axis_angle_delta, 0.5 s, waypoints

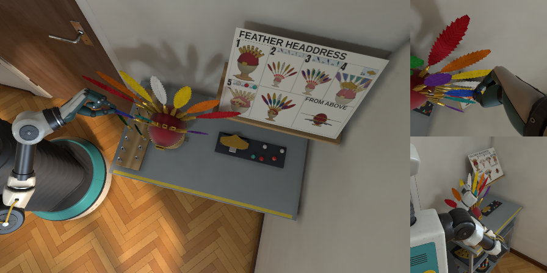R 501 -415 423, 57 -66 -48, 82 47 32, 0, tips 16 38 124, 17 51 126, 7 45 62, -11 43 56, -22 42 51. Base. Camera 467 -831 1171, 21 19 -96, 69 -72 1

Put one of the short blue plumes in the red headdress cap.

position: 0.2 0.0 -0.4; rotation: 0.46 -0.74 0.49 0.2; thumb: 0.3 1.2 -0.4; index: 0.1 -1.0 -0.3; middle: 0.0 0.0 0.0; ring: 0.0 0.0 0.0; little: 0.1 -0.1 0.1
base: 0.0 0.0 0.0
